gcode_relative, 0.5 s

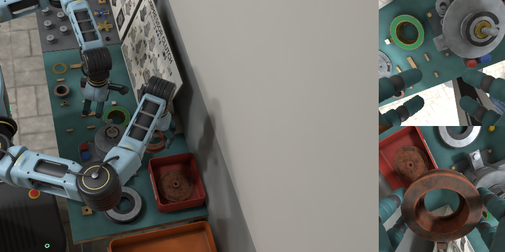R 497 -200 237, -1 0 -100, -86 50 1, 79, tips 19 -48 131, 19 48 131, -19 48 131, -19 -48 132. L 376 -35 206, -1 1 -100, -50 -86 0, 40, tips 19 28 113, 19 -28 112, -19 -28 113, -19 29 113. Base. Camera 135 -960 1553, 30 48 -82, 93 -35 13

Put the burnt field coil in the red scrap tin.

T1 G91 G1 X55.2 Y-50.1 Z-79.0 A0.0 B0.2 C-14.2 S64.5
T2 G91 G1 X8.5 Y-49.6 Z-35.7 A-0.1 B-0.2 C-3.7 S40.0
